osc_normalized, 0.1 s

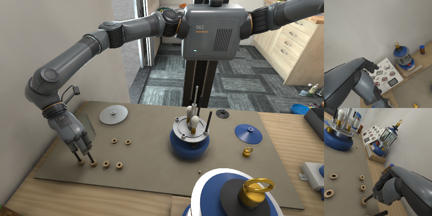R 662 -464 114, 9 10 -99, 63 76 13, 0, tips 17 39 123, 24 50 124, 6 54 125, -13 42 57. L 610 119 500, -1 0 -100, -100 0 1, 96, tips 17 13 122, 29 -106 123, 6 -107 125, -18 -107 121. Base. Camera 952 -176 562, -75 -7 -66, -8 100 -2

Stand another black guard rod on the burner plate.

[0.001, 0.000, 0.049, 0.000, 0.000, 0.000, 1.00, 0.000, 0.000, 0.000, 0.000, 0.000, 0.000, 0.000, 0.000, 0.000, 0.000, 0.000, 0.000, 0.000, 0.000, 0.000, 0.000, 0.000, 0.000, -1.00, 0.000, 0.000, 0.000, 0.000, 0.000, 0.000, 0.000, 0.000, 0.000, 0.000, 0.000, 0.000, 0.000, 0.000, 0.000]
